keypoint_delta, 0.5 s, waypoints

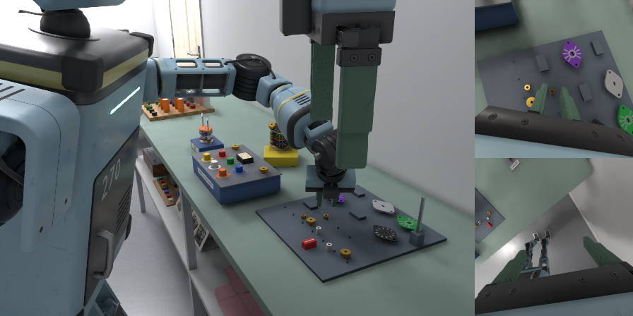R 78 106 326, 0 100 0, -2 0 -100, 110. L 204 487 893, 6 87 49, 99 0 -13, 25. Base. Camera 547, -2 37 93, 100 4 0

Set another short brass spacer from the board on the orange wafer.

R500500500 L501536502 B500500500
